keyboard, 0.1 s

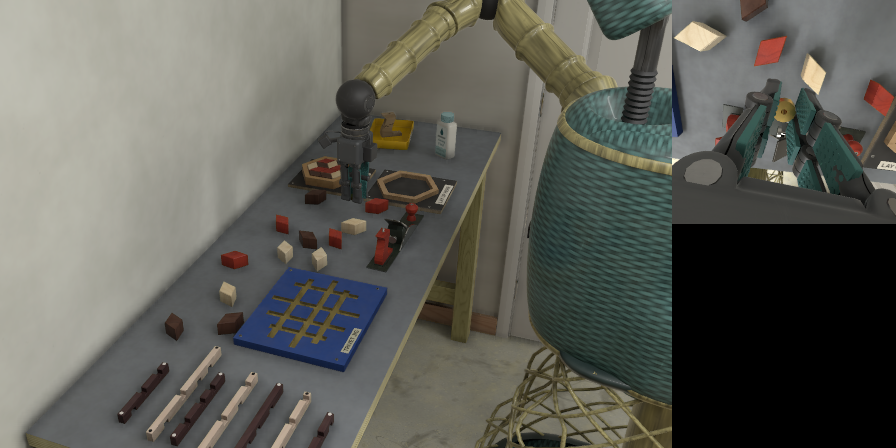R 37 820 1545, 0 100 1, 47 0 88, 18. Base. Camera 957, 0 51 86, 100 1 0

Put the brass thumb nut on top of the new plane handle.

> d4 f1 s15 q4 x18
